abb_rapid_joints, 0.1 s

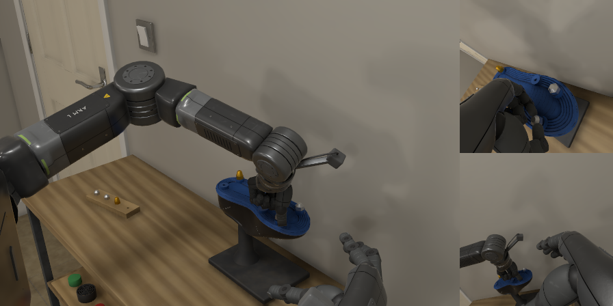R joints 38 38 -15 108 -76 53 -147, 463 -101 356, -21 95 -22, 93 26 25, 96, tips 15 -12 123, 21 106 124, 4 106 125, -13 107 122, -28 104 102. L joints 109 29 -112 86 80 -104 134, 530 245 205, -1 0 -100, -15 -99 0, 4, tips 18 -33 105, 19 -60 106, 6 -43 72, -9 -40 64, -21 -39 57. Torso joints 303. Base. Camera 246 -622 785, 20 88 -43, 97 -24 -6
T_ROB_R: MoveAbsJ [37.7,38.1,-14.8,108.5,-76.3,52.6,-146.5], vmax, fine, tool0;
T_ROB_R: g_MoveTo 96.0;
T_ROB_R: Set_thumb [14.9,-12.0,123.1];
T_ROB_R: Set_index [21.1,105.7,124.2];
T_ROB_R: Set_middle [3.9,106.3,125.3];
T_ROB_R: Set_ring [-12.5,106.7,121.6];
T_ROB_R: Set_little [-28.1,104.4,102.2];
T_ROB_L: MoveAbsJ [108.7,29.3,-112.4,86.4,79.6,-103.9,133.6], vmax, fine, tool0;
T_ROB_L: g_MoveTo 3.9;
T_ROB_L: Set_thumb [18.0,-32.8,105.3];
T_ROB_L: Set_index [18.6,-60.2,105.8];
T_ROB_L: Set_middle [6.2,-43.2,71.8];
T_ROB_L: Set_ring [-9.5,-40.3,63.8];
T_ROB_L: Set_little [-21.5,-39.2,57.4];
Set_torso [303.0];
Set_base [0.0,0.0,0.0];

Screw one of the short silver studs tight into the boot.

T_ROB_R: MoveAbsJ [37.9,38.1,-14.8,108.5,-76.4,52.6,-146.3], vmax, fine, tool0;
T_ROB_L: MoveAbsJ [111.5,37.0,-113.7,98.4,70.0,-91.9,115.3], vmax, fine, tool0;
T_ROB_L: g_MoveTo 0.0;
T_ROB_L: Set_thumb [18.7,-40.4,102.0];
T_ROB_L: Set_index [19.3,-54.5,103.7];
T_ROB_L: Set_middle [6.2,-43.2,68.9];
T_ROB_L: Set_ring [-10.0,-40.3,60.9];
T_ROB_L: Set_little [-20.8,-39.2,56.2];
Set_torso [302.0];
Set_base [0.1,0.0,0.0];
